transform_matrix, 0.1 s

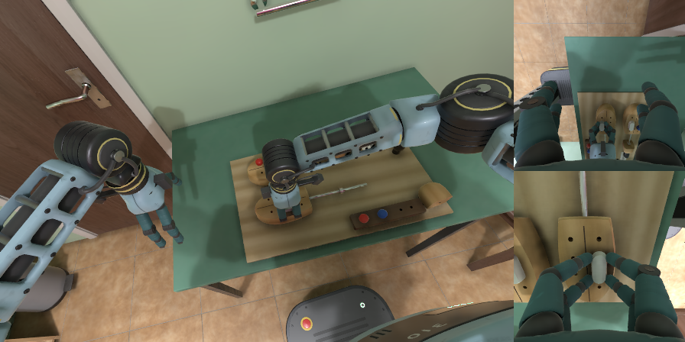R 416 82 67, 0 0 -100, -100 7 0, 16, tips 19 -16 130, 19 16 130, -19 15 130, -19 -16 130. L 423 331 230, 0 1 -100, 100 -8 0, 112, tips 19 66 131, 19 -66 131, -19 -66 131, -19 66 131. Base. Camera 166 136 677, 53 -1 -85, -27 -95 -15
right matrix: -0.071 -0.997 0.001 0.416 -0.997 0.071 0.001 0.082 -0.001 -0.001 -1.000 0.067; gripper: 0.016; thumb: 0.019 -0.016 0.130; index: 0.019 0.016 0.130; middle: -0.019 0.015 0.130; ring: -0.019 -0.016 0.130
left matrix: 0.081 0.997 0.004 0.423 0.997 -0.081 0.005 0.331 0.005 0.003 -1.000 0.230; gripper: 0.112; thumb: 0.019 0.066 0.131; index: 0.019 -0.066 0.131; middle: -0.019 -0.066 0.131; ring: -0.019 0.066 0.131
base: 0.000 0.000 0.000

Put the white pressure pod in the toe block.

right matrix: -0.072 -0.997 0.000 0.416 -0.997 0.072 0.000 0.082 0.000 0.000 -1.000 0.067; gripper: 0.015; thumb: 0.019 -0.017 0.130; index: 0.019 0.016 0.129; middle: -0.019 0.016 0.130; ring: -0.019 -0.015 0.130
left matrix: 0.081 0.997 0.004 0.423 0.997 -0.081 0.006 0.331 0.006 0.003 -1.000 0.230
